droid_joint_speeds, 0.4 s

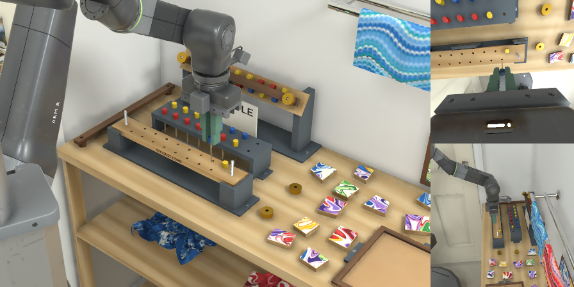R joints 56 41 79 0 60 9, 303 -478 147, 0 0 -100, -90 -43 0, 11. Torso joints 394. Camera -747 37 944, 73 -37 -57, -44 -90 1

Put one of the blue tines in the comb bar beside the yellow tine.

[0.00, 0.11, 0.06, 0.00, -0.17, 0.01, 1.00, 0.000]
